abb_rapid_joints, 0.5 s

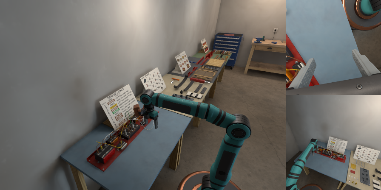R joints 25 -8 94 0 100 -70, 501 -204 1088, -11 5 -99, -70 70 12, 80. Base. Camera 584 721 1859, -2 -87 -49, -100 4 -1
MoveAbsJ [24.8,-7.7,94.4,-0.1,100.3,-70.0], vmax, fine, tool0;
g_MoveTo 80.0;
Set_base [0.0,0.0,0.0];

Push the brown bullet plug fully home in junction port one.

MoveAbsJ [25.9,-14.1,100.2,3.8,106.9,-108.6], vmax, fine, tool0;
